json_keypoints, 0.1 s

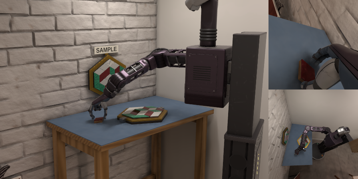R 577 -26 27, 0 0 -100, 93 36 0, 44, tips 13 11 105, 20 67 105, 5 67 105, -9 34 56, -18 33 50. Base. Camera -275 1256 494, 45 -87 -21, -89 -46 0
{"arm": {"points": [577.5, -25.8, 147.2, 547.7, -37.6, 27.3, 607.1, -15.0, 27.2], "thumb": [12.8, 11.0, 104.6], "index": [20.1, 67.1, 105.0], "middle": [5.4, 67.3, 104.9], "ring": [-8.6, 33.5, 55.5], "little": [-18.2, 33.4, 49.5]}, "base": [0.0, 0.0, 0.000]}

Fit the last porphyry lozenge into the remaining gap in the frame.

{"arm": {"points": [578.6, -25.6, 137.8, 552.3, -36.1, 17.9, 604.8, -16.1, 17.8], "thumb": [12.8, 15.4, 104.5], "index": [20.1, 62.3, 105.0], "middle": [5.4, 63.4, 104.9], "ring": [-8.6, 34.2, 54.7], "little": [-17.7, 33.1, 50.5]}, "base": [0.1, 0.1, 0.000]}
